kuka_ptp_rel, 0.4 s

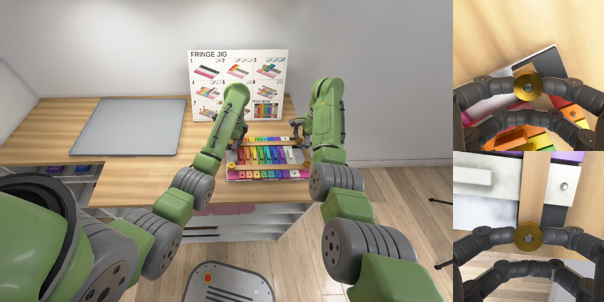R joints -3 50 7 48 131 133 110, 676 -170 34, 0 0 -100, 92 39 0, 20, tips 20 -18 131, 18 18 130, -18 5 129, -18 -5 129. L joints -10 23 33 60 65 -154 -117, 591 104 34, 0 0 -100, 98 -21 0, 19, tips 18 17 131, 18 -18 130, -18 -5 129, -18 5 129. Torso joints 625. Base. Camera 107 18 662, 57 14 -81, 24 -97 0

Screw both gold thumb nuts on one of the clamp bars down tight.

R: PTP_REL {A1 0.06, A2 -0.01, A3 -1.91, A4 2.76, A5 -1.13, A6 1.79, A7 7.51}
R: GRIP(3.4)
L: PTP_REL {A1 0.16, A2 -1.94, A3 3.29, A4 -1.82, A5 -1.00, A6 1.30, A7 -10.00}
L: GRIP(4.3)
SET_torso({t1 0.9})
SET_base({forward 0.0, left 0.0, turn_left 0.05})
